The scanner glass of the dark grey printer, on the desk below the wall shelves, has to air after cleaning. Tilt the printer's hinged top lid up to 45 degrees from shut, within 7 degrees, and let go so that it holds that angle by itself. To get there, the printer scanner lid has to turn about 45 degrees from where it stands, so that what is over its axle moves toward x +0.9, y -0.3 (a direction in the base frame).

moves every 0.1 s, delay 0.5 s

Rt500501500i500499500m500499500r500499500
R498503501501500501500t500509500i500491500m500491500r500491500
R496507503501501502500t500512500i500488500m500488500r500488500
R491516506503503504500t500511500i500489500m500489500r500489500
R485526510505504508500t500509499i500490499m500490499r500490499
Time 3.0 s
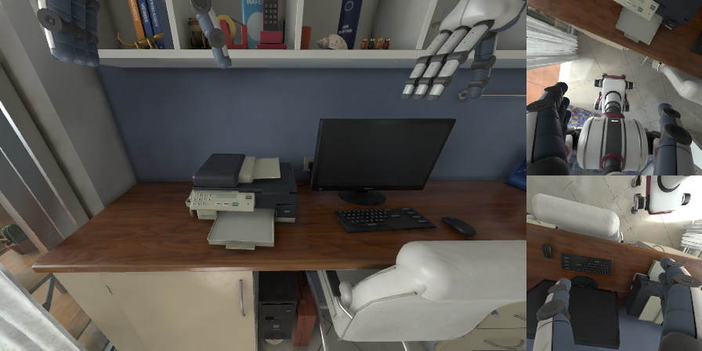C527 R584498342500600500405500469126t500425645i523574647m500574647r477574647e541469283 L467487311500600500595500531126t500576645i523426647m500426647r477426647e445466244

R479534513506506511500t500507499i500489499m500489499r500489499e487502498
R475539516507507513500t500506500i500489500m500489500r500489500e486503499
R472542517508507514500t500506500i500488500m500488500r500488500e486504500
R470542517508508515500t500507500i500488500m500488500r500488500
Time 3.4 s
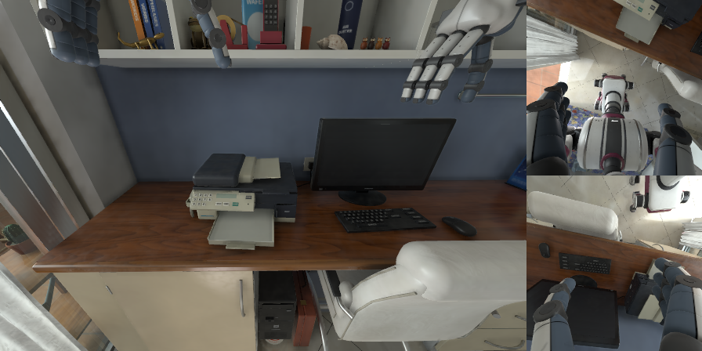C527 R583500343498600501405499470113t500433646i523564647m500564647r477564647e540469282 L467487311500600500595500531126t500576645i523426647m500426647r477426647e445466244

R469540517507508516500t500508500i500495500m500495500r500495500
R468539517507508516500t500509500i500495500m500495500r500495500
R468537517507509516500t500510500i500497500m500497500r500497500e493504503
R467536516506509516500t500507500i500499500m500499500r500499500e493505505
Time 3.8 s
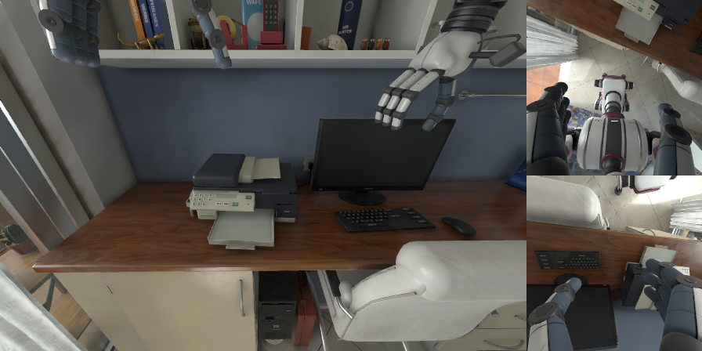C527 R574515349483598511404485478093t500441645i523552647m500552647r477552647e535470282 L467487311500600500595500531126t500576645i523426647m500426647r477426647e445466244

R467534515506509516500t500507500i500494500m500494500r500494500e495505506
R467533515505509516500t500502499i500499500m500499500r500499500e497505506
R467531514505509516500t500503500e498505507
R466530514504510517500t500506500i500498500m500498500r500498500e499505508
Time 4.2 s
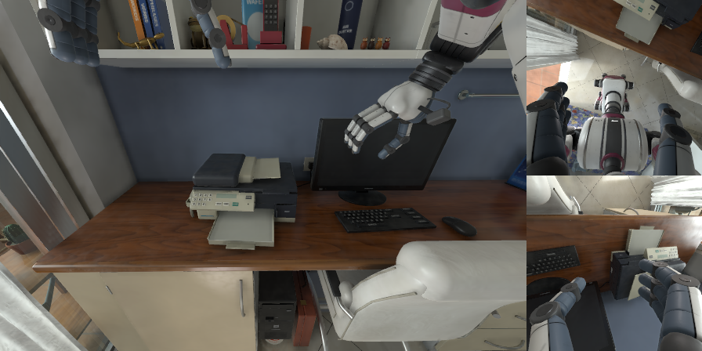C527 R560531356463590523407465487077t500449645i523543647m500543647r477543647e532471281 L467487311500600500595500531126t500576645i523426647m500426647r477426647e445466244

R467529514504510517500t500502500i500501500m500501500r500501500e499506510
R467528513503510516500
R466527513502511516500
R466527512502511516500
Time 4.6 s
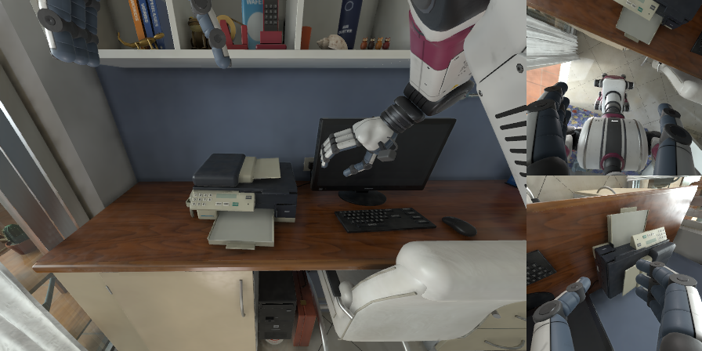C527 R546545363448578535416446495067t500455645i523540647m500540647r477540647e529473284 L467487311500600500595500531126t500576645i523426647m500426647r477426647e445466244

R466527512502512515500
R467526512501512515500e490516515
R467526511500513514500e487518514
R468526511499513513500
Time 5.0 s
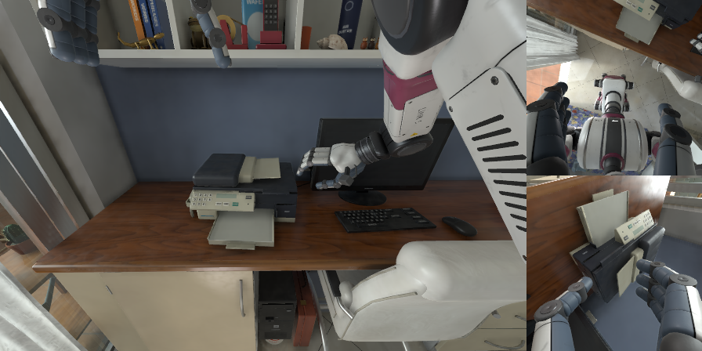C527 R532557368437562547431428504065t500458645i523540647m500540647r477540647e528476288 L467487311500600500595500531126t500576645i523426647m500426647r477426647e445466244

R472523509499512511500
R476519508499510509500
R483514505499508507500
R489510503500505504500e499505505
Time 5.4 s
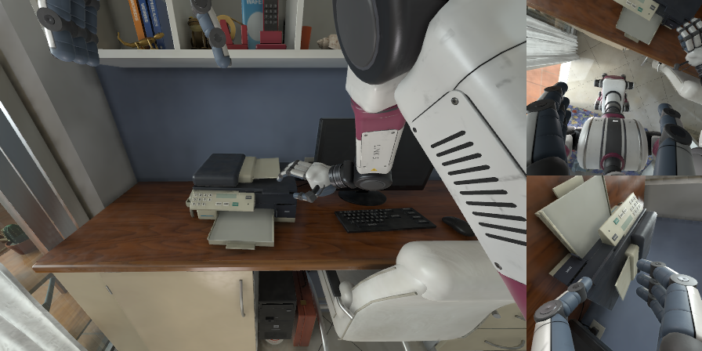C527 R518568373435548558450415514065t500457645i523541647m500541647r477541647e526481293 L467487311500600500595500531126t500576645i523426647m500426647r477426647e445466244

R494505501500503502500e504502504
hold
hold
R500500501
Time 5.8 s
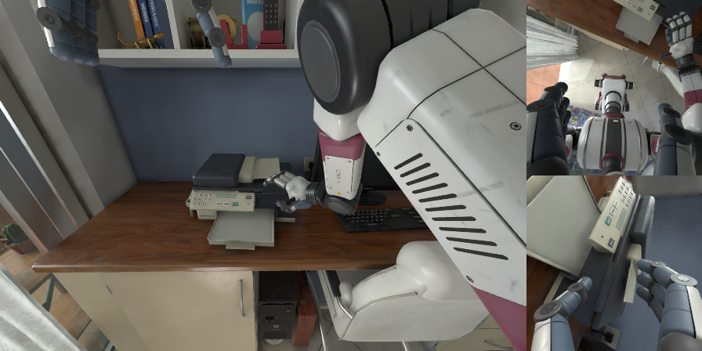C527 R507577377439540568466409523065t500457645i523541647m500541647r477541647e521488298 L467487311500600500595500531126t500576645i523426647m500426647r477426647e445466244

hold
hold
hold
R500500501
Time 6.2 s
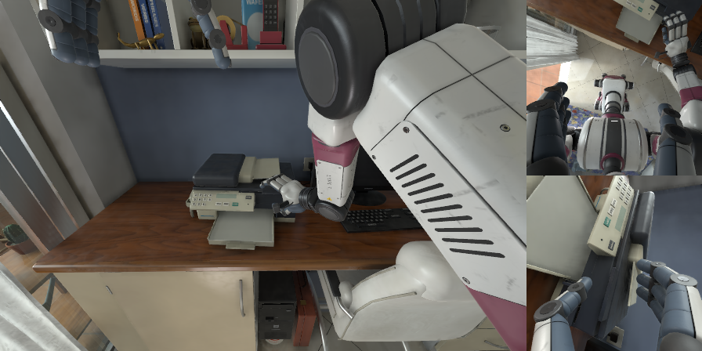C527 R505579377440538570470408525065t500457645i523541647m500541647r477541647e520489299 L467487311500600500595500531126t500576645i523426647m500426647r477426647e445466244

hold
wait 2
R501501503
R501502507
R502504515
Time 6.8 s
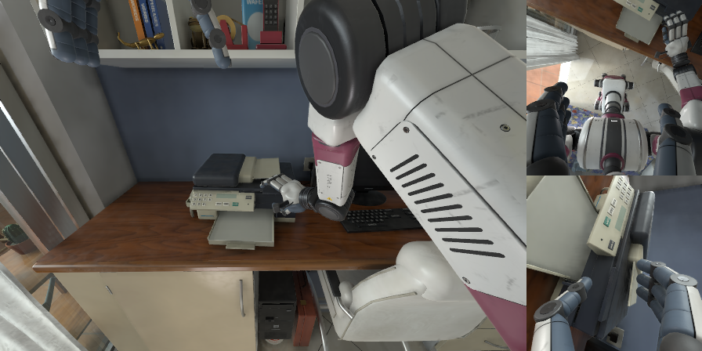C527 R505579378440539570470408525065t500457645i523541647m500541647r477541647e521489299 L467487311500600500595500531126t500576645i523426647m500426647r477426647e445466244

R503505520
R503503522
R502500520
R501498516
R501495512
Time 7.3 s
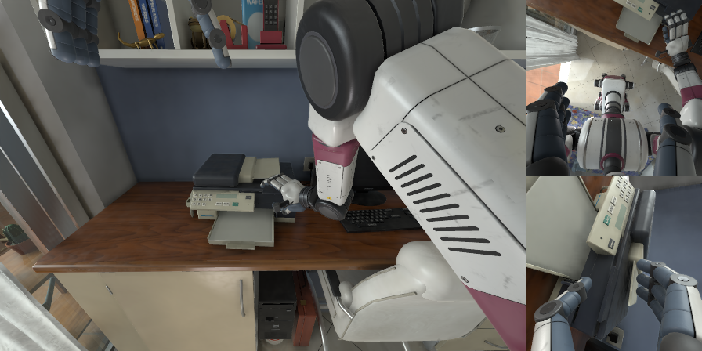C527 R505579379440538570470408525065t500457645i523541647m500541647r477541647e521490300 L467487311500600500595500531126t500576645i523426647m500426647r477426647e445466244

R501491507
R500488503
R500485501
R500481501
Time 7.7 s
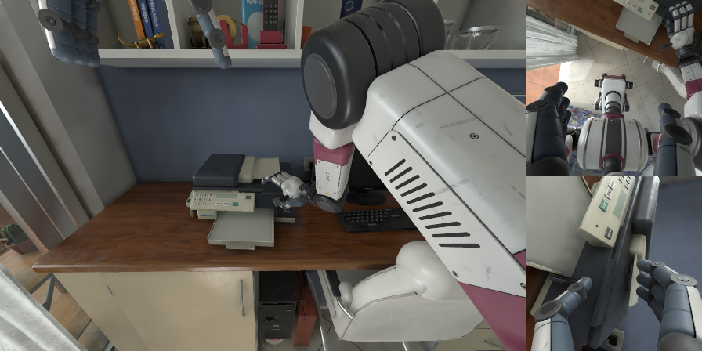C527 R506581388440539570470408525065t500457645i523541647m500541647r477541647e523493304 L467487311500600500595500531126t500576645i523426647m500426647r477426647e445466244

R500472502t500505500
R501462503t500511500
R501459505t500512500
R501458509t500512499
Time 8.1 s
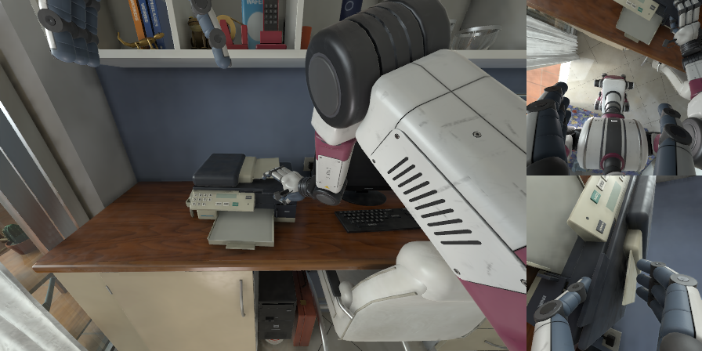C527 R506578391440539570470408525066t500456645i523541647m500541647r477541647e524492304 L467487311500600500595500531126t500576645i523426647m500426647r477426647e445466244

R501457513t500511499
R501456515t500511499
R501457518
R501458521t500510500
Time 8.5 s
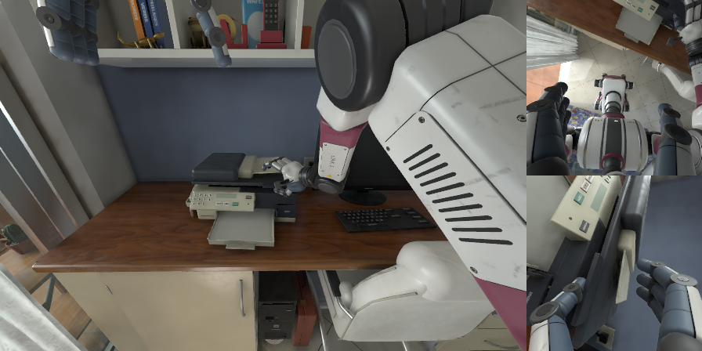C527 R506568392440538570470408524072t500451645i523541647m500541647r477541647e526487300 L467487311500600500595500531126t500576645i523426647m500426647r477426647e445466244

R501460523t500510500
R501464524
R501470523
R501476519
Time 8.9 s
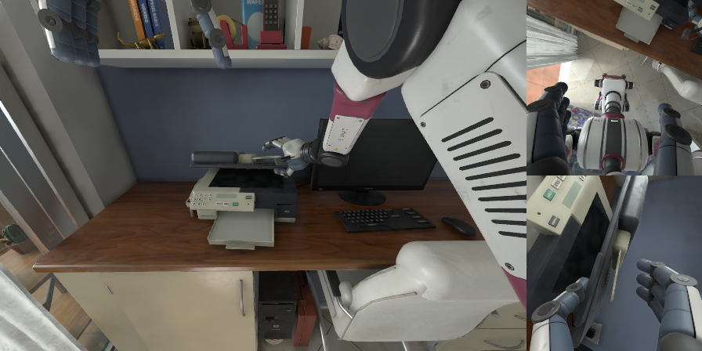C527 R506551396440539570470408525067t500455645i523541647m500541647r477541647e529480294 L467487311500600500595500531126t500576645i523426647m500426647r477426647e445466244

R500484514
R500490509
R500495504t500506500
hold
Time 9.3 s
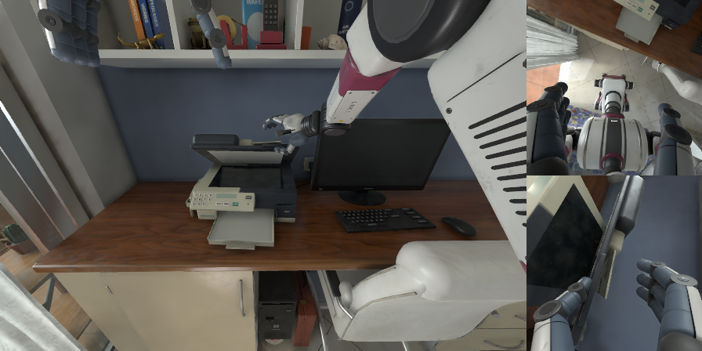C527 R506535405440539570469408525065t500458645i523541647m500541647r477541647e533478293 L467487311500600500595500531126t500576645i523426647m500426647r477426647e445466244

Rt500505500
hold
Rt500505499
R500501498t500497500i500508500m500508500r500508500
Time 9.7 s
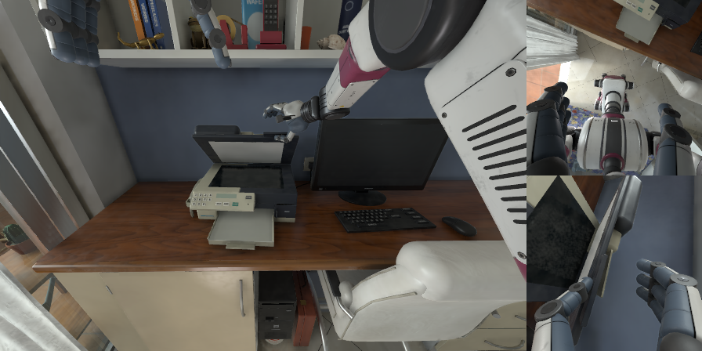C527 R507528411440539570470408525064t500459645i523541647m500541647r477541647e535479296 L467487311500600500595500531126t500576645i523426647m500426647r477426647e445466244

R499502495t500486500i500516500m500516500r500516500
R499503488t500473499i500524500m500524500r500524500
R499505479t500467499i500526500m500526500r500526500
R499505470t500477500i500516500m500516500r500516500e494487479
R498503465i500509500m500509500r500509500e492486474
R498502463t500494499i500504499m500504499r500504499e493486472
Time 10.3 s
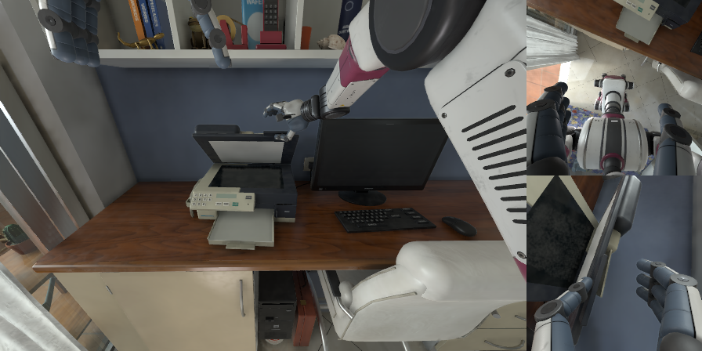C527 R507527411440539570470408525066t500458645i523542647m500542647r477542647e535479295 L467487311500600500595500531126t500576645i523426647m500426647r477426647e445466244

R498502462t500497500m500503500r500503500e494487472
R498501466i500502500e494488473
R499500471i500501500m500501500r500501500e495491478
R499500479t500501500e496494484
